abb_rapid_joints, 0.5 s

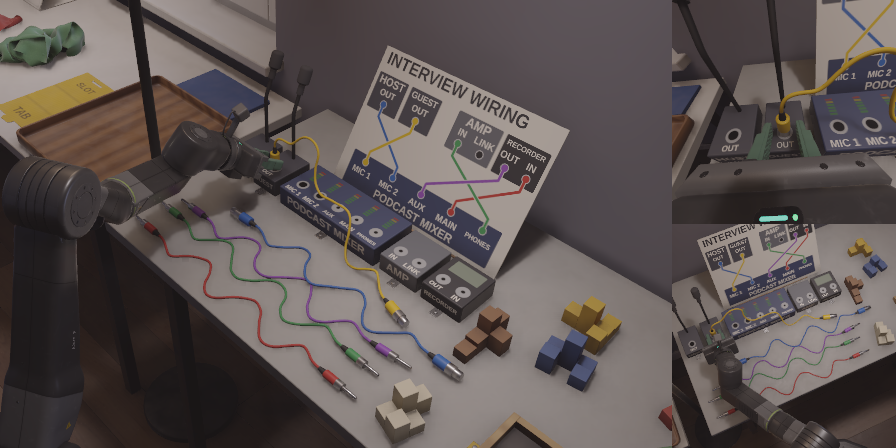R joints -27 34 78 -59 26 72, 738 219 68, 84 1 -54, 1 -100 -1, 33. Torso joints 129. Base. Camera -89 -744 974, 56 52 -65, 70 -71 4
MoveAbsJ [-27.4,33.6,77.8,-59.4,26.4,72.2], vmax, fine, tool0;
g_MoveTo 33.1;
Set_torso [128.8];
Set_base [0.0,0.0,0.0];

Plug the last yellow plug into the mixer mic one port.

MoveAbsJ [-25.2,26.7,74.1,-28.3,37.5,30.0], vmax, fine, tool0;
Set_base [0.1,-0.2,0.0];
